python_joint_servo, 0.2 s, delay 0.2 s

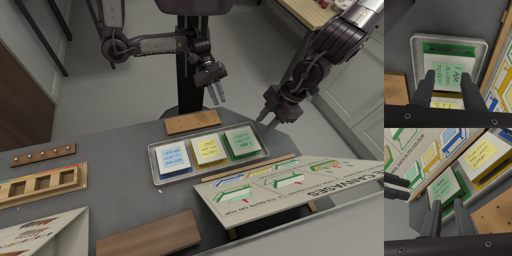R joints 13 15 -105 109 84 -34 41, 310 91 910, 84 33 -43, 0 -80 -60, 17. L joints 100 64 -123 116 -53 0 64, 414 224 912, 7 -25 -97, 97 26 0, 36. Torso joints 788. Base. Camera 772 -25 1415, -56 3 -83, 2 100 2
right.servo_j([0.232, 0.253, -1.831, 1.900, 1.464, -0.601, 0.715])
right.gripper.move(0.017)
left.servo_j([1.749, 1.113, -2.153, 2.022, -0.919, 0.005, 1.115])
left.gripper.move(0.036)
torso.move(0.788)
base.move(0.000, 0.000, 0.000)

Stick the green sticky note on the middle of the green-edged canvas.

right.servo_j([0.233, 0.255, -1.830, 1.902, 1.463, -0.602, 0.717])
left.servo_j([1.691, 0.873, -2.133, 1.935, -0.984, -0.056, 1.274])
left.gripper.move(0.076)
